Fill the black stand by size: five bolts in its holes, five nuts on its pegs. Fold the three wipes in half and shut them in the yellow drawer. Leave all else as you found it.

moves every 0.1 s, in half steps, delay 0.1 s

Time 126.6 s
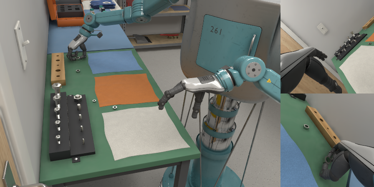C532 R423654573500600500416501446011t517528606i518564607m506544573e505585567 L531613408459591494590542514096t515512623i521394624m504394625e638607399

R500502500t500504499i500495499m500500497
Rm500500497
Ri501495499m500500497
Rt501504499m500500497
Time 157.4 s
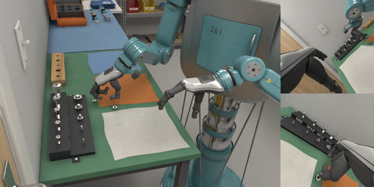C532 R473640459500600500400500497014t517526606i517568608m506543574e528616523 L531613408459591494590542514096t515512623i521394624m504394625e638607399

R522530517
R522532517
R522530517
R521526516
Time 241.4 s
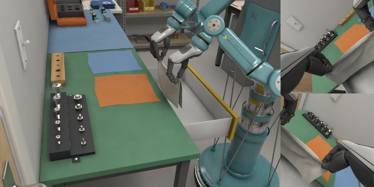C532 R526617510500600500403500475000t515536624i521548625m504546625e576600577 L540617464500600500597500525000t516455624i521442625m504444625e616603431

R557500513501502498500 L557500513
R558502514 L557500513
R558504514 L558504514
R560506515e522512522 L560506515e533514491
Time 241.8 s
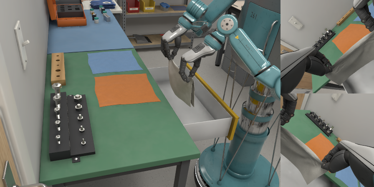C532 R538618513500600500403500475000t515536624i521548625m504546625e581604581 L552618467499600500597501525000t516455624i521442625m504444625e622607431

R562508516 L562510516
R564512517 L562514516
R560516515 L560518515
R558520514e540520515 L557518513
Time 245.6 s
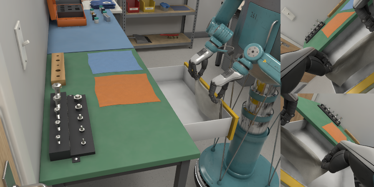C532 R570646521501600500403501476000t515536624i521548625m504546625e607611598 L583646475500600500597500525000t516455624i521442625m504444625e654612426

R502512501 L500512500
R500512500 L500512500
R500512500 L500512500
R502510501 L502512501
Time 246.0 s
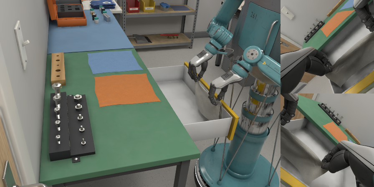C532 R570649521500600500403500475000t515536624i521548625m504546625e608612598 L583649475500600500597500525000t516455624i521442625m504444625e654612426

R502510501 L502510501
R500512500 L501512498
R500514500e495498504 L501512498
R500512500 L500512500
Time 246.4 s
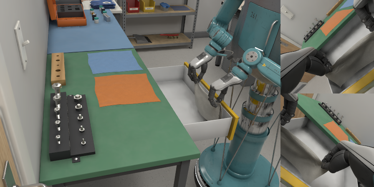C532 R570651521501600500403501476000t515536624i521548625m504546625e608611599 L583651475500600500597500525000t516455624i521442625m504444625e655612426

R499512502 L500512500
R500512500 L500512500
R500512500 L500512500
R500510500 L498510499
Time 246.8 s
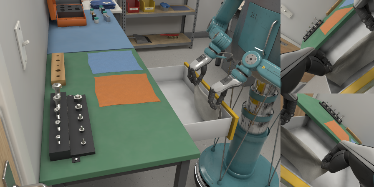C532 R570654521500600500403500476000t515536624i521548625m504546625e608611599 L583654475500600500597500525000t516455624i521442625m504444625e656612426

R498510499 L497510501
R497512498 L497512498
R496512500 L497512498
R496510500 L495510497
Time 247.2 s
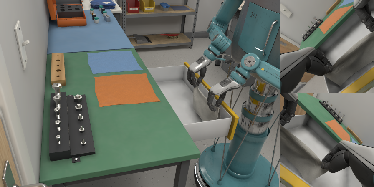C532 R569656521500600500403500476000t515536624i521548625m504546625e608611599 L583656475500600500597500525000t516455624i521442625m504444625e656612426

R494510499 L494510499
R494510499 L494510499
R494510499 L494510499
R494510499 L494510499
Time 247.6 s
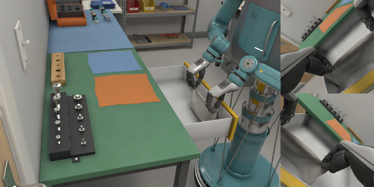C532 R568658520501600500403501476000t515536624i521548625m504546625e608612598 L581658475500600500597500525000t516455624i521442625m504444625e655613427

R494510499 L494510499
R494510499 L494510499
R492508498 L494508499
R492508498 L493508496
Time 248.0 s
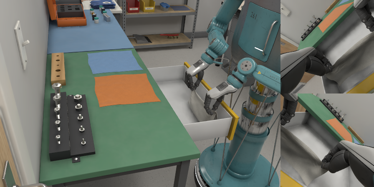C532 R567660520500600500403501476000t515536624i521548625m504546625e608612598 L580660474500600500597500525000t516455624i521442625m504444625e655613427

R492508498 L492508498e492498493
R492508498 L492510498
R492508498 L492510498
R492508498 L492508498
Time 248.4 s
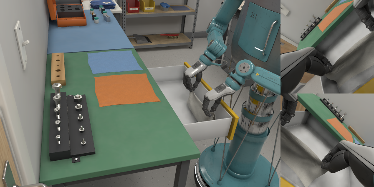C532 R565662520500600500403500475000t515536624i521548625m504546625e607612597 L578662474500600500597500525000t516455624i521442625m504444625e653613426

R490508497 L492506498
R490508497 L490508497
R492508498 L490508497
R492508498 L492506498
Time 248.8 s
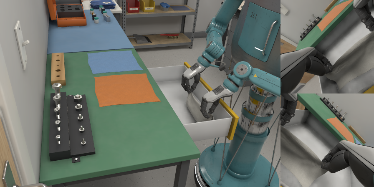C532 R564664519501600500403501475000t515536624i521548625m504546625e607612596 L577664473500600500597500525000t516455624i521442625m504444625e652613427

R491508500 L492506498
R491508500 L489508499
R489506499 L489508499
R490506497 L492508498
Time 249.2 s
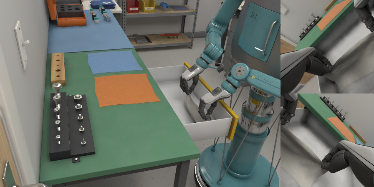C532 R562665519501600500403501475000t515536624i521548625m504546625e606612596 L575665473500600500597500525000t516455624i521442625m504444625e651613427

R490508497 L492508498
R492508498 L492508498
R492508498 L490508497
R492508498 L490508497
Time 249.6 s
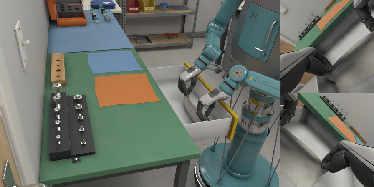C532 R560667518500600500403500475000t515536624i521548625m504546625e605612594 L572667472500600500597500525000t516455624i521442625m504444625e650613428

R492508498 L492508498
R492508498 L492508498
R492508498 L492508498
R492508498 L492506498
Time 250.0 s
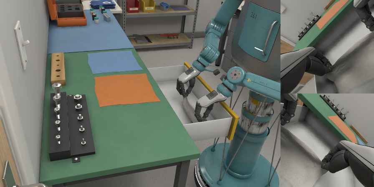C532 R558669518500600500403500475000t515536624i521548625m504546625e604612594 L571669472500600500597500525000t516455624i521442625m504444625e649613428

R492508498 L492506498
R489508499 L490508497
R489506499 L490508497
R490506497 L489508499
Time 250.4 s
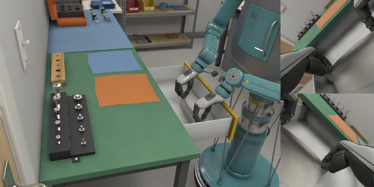C532 R556670517501600500403500475000t515536624i521548625m504546625e604612593 L569670471500600500597500525000t516455624i521442625m504444625e648613429

R492508498 L492508498
R492508498 L492508498
R492508498e489498499 L492506498
R490508497 L490506497
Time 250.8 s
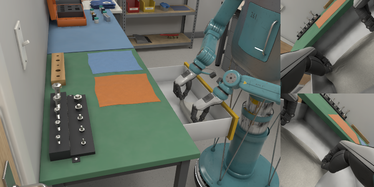C532 R554672517500600500403501475000t515536624i521548625m504546625e602612591 L567672471500600500597500525000t516455624i521442625m504444625e646613429

R489508499 L490508497
R490506497 L490508497
R492506498 L492508498
R492508498 L490506497
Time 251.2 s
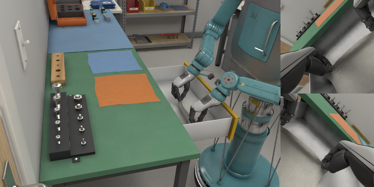C532 R552673516500600500403500475000t515536624i521548625m504546625e601612590 L565674470500600500597500525000t516455624i521442625m504444625e645613430

R491508500 L489506499
R489508499 L491506500
R490506497 L492508498
R492506498 L491508495
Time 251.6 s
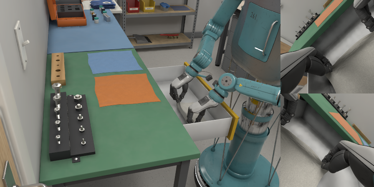C532 R550675516501600500403501476000t515536624i521548625m504546625e600612589 L563675470500600500597500525000t516455624i521442625m504444625e644613431

R492506498 L490508497
R489506499 L491506500
R489508499 L492506498
R490508497 L490506497
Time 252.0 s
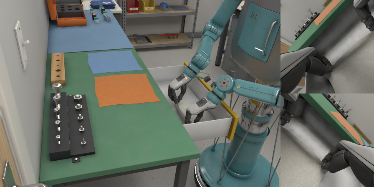C532 R548677515501600500403501475000t515536624i521548625m504546625e599612588 L561677469500600500597500525000t516455624i521442625m504444625e642613431

R490506497 L490506497
R490506497 L490508497
R492506498 L490508497
R491508500 L489506499
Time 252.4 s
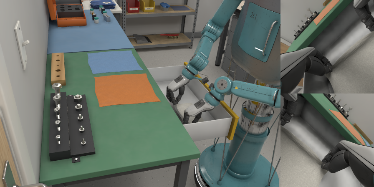C532 R546678515501600500403501475000t515536624i521548625m504546625e599612587 L559678469500600500597500525000t516455624i521442625m504444625e641613432

R489508499 L490506497
R489506496 L490506497
R490506497 L490506497
R490506497 L489506499e488496498
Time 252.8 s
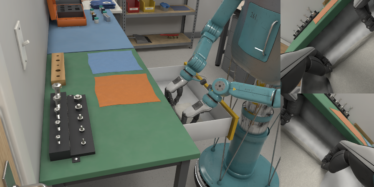C532 R544679514500600500403500475000t515536624i521548625m504546625e598612585 L557679468500600500597500525000t516455624i521442625m504444625e639613433

R491506500 L491506500
R490506497 L492506498
R492506498 L492506498
R492504498 L490506497
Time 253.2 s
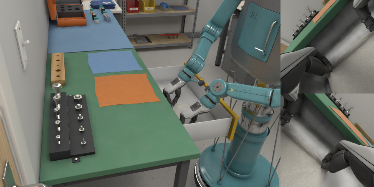C532 R543681514500600500403500475000t515536624i521548625m504546625e597612584 L556681468500600500597500525000t516455624i521442625m504444625e637613433

R494502499
hold
hold
hold
hold
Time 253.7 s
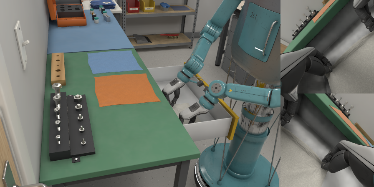C532 R542681513500600500403500475000t515536624i520548625m504546625e596612583 L555681468500600500597500525000t516455624i521442625m504444625e636613433

Rt502514495i499490496m500497498 Lt501487495i499508497m500503498
Rt501505498i500502500m500507500 Lt500499498i500500499m500496499
Rt500491500i501517502m500517502 Lt500516500i500490500m500487500
Rt500485500i501522502m500528503 Lt500523501i500485501m500486501
Rt501484500i500524499m500521500 Lt499523501i500486501m500487501
Rt500490500i500514498 Lt499513500
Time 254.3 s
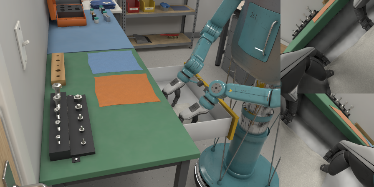C532 R542681513500600500403500475030t515524624i521567626m504570627e596612583 L555681468500600500597500525030t515475625i521429625m504430625e637613433

Rt500497500i500506499 Li500498500
hold
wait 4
L500498500
R500494500 L500494500
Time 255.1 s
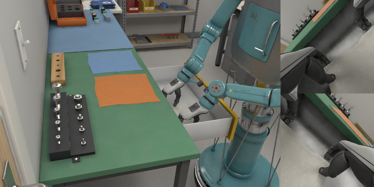C532 R542681513500600500403500475037t515521624i521573625m504573625e596612583 L555681468500600500597500525038t515480624i521427625m504427625e637613433

R500490500 L500490500
R502488501 L500488500
R502488501 L500488500
R500488500 L502488501
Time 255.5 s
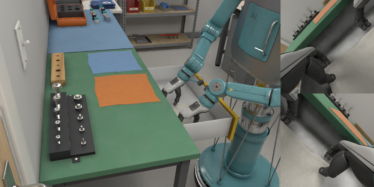C532 R542679514500600500403500475037t515521624i521573625m504573625e596612584 L555679468500600500597500525038t515480624i521427625m504427625e637613432

R500488500 L502488501
R500488500 L500488500
R500488500 L500488500
R500488500 L500488500
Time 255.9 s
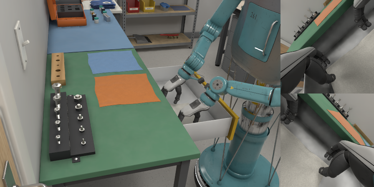C532 R542676514500600500403500475037t515521624i521573625m504573625e596612585 L555676468500600500597500525038t515480624i521427625m504427625e637612432

R500490500 L501492498
hold
hold
hold
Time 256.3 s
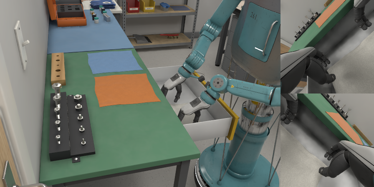C532 R542675514500600500403500475037t515521624i521573625m504573625e596612585 L555675468500600500597500525038t515480624i521427625m504427625e637612431

R508490502t500499500i500501500m500501500 L505488503t500501500i500499500m500499500
R516478504t500498500i500502500m500502500 L511474504t500502500i500498500m500498500
R522468506e503496520 L516464504
R522462506t500497500i500502500m500502500e500494521 L516460504t500502500i500498500m500498500
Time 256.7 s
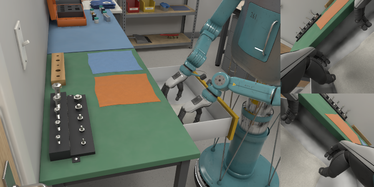C532 R545671514500600500403500475040t515519624i521575625m504575625e597611588 L557670468500600500597500525041t515481624i521425625m504425625e639612430

R520456505 L514454503
R516450504t500498500i500502500m500502500 L514450503t500502500i500498500m500498500
R514444503 L514444503
R511440504t500498500m500502500 L511442504t500502500i500498500m500498500e497494485
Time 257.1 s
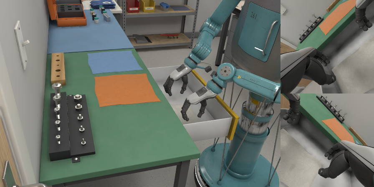C532 R548660515500600500403500476044t515517624i521577625m504577625e597610591 L560660469500600500597500525044t515483624i521423625m504423625e640611427

R510440503i500501500 L508440502
R504438500i500501500 L503440502t501502500
R498438499m500501500 L498440499i500499500m500499500
R492440498t500499500i500501500m500501500 L494442499i500499500m500499500
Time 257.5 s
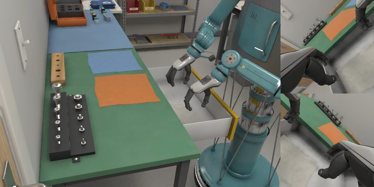C532 R549646516500600500403500475047t515516624i521578625m504578625e595609592 L561646469500600500597500525048t515485624i521422625m504422625e638610425

R487444495e473488492 L486444497
R482448495i500501500m500501500e469488490 L481446496i500499500m500499500
R480452495 L480452495
R478456494 L478456494
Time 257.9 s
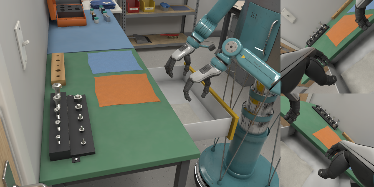C532 R546635515500600500403500475049t515515624i521579625m504579625e589607589 L557635468500600500597500525049t515485624i521421625m504421625e633609426

R478462494 L478462494
R481468494 L481470496
R489482496 L489482496
hold
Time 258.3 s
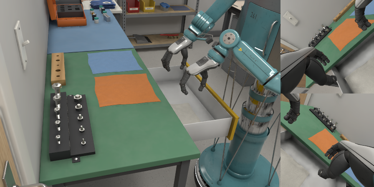C532 R543630514501600500403501475049t515515624i521579625m504579625e585606587 L554630468500600500597500525049t515485624i521421625m504421625e628607426

R500498500
hold
R500500500
B500496500
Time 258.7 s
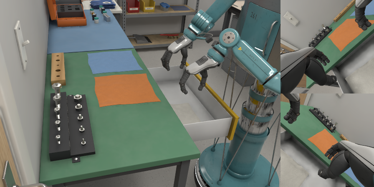C532 R543630514500600500403500475049t515515624i521579625m504579625e585606587 L554630468500600500597500525049t515485624i521421625m504421625e628607426

B500484499
B499468498
B499455498
B499451498
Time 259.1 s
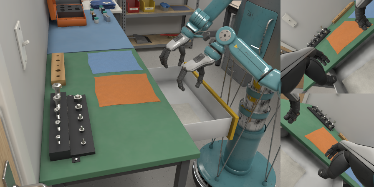C532 R539630529500600500403500476049t515515624i521579625m504579625e583606599 L551630483500600500597500525049t515485624i521421625m504421625e625607438

L499500502 B499456498
B499469499
B500486499
hold
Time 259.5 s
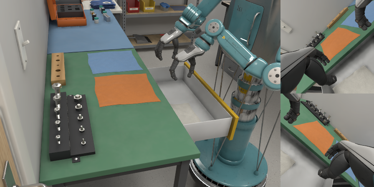C532 R536630541500600500403500476049t515515624i521579625m504579625e580606613 L548630495500600499597500524049t515485624i521421625m504421625e621607452

hold
hold
hold
hold
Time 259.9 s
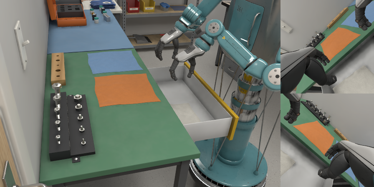C532 R537630540500600500403500476049t515515624i521579625m504579625e580606612 L548630494500600500597500524049t515485624i521421625m504421625e621607451

hold
R486500497t501498500i500501500m500501500 L487500495t500502500i500499500m500499500
R471500495i500502500 L470500492i500498500m500498500
R458502490 L456500489
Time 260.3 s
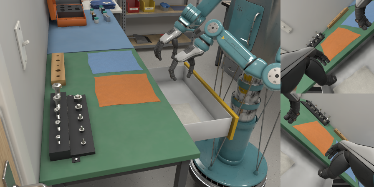C532 R533630539500600500403501476051t515514624i521580625m504580625e579605611 L544630493500600500597500524052t515486624i521420625m504420625e619607452

R454502488t500498500i500502500m500502500 L452502487t500502500i500498500
R450502488499498502500 L449502485m500499500
R445502488t500498500i500502500m500502500 L445502483t500502500i500498500m500499500
R441504487 L440504485
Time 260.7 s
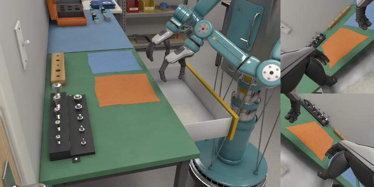C532 R522631536500600500403500476055t515512624i521582625m504582625e575603608 L533630489500600500597500524055t515488624i521418625m504418625e613604453

R437506485t500498500m500501500 L436504483t500502500m500499500
R438506484t500499500 L436506483m500499500
R435506484 L436506483
R437508485 L435508482
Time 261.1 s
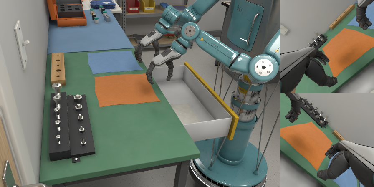C532 R508632533500600500403500476056t515511624i521582625m504582625e569600602 L519632486501600500597499524057t515489624i521418625m504418625e606600456

R437510485 L435510484
R441514483 L437514485
R443518484 L440518485
R444522485 L443522487
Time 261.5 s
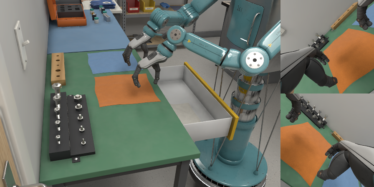C532 R496635530500600500403500476056t515511624i521582625m504582625e565595595 L506635483501600500597499524057t515489624i521417625m504418625e598595460

R449524485 L447524489
R454526488 L451526489
R458524488 L456526489
R463522488 L461524492
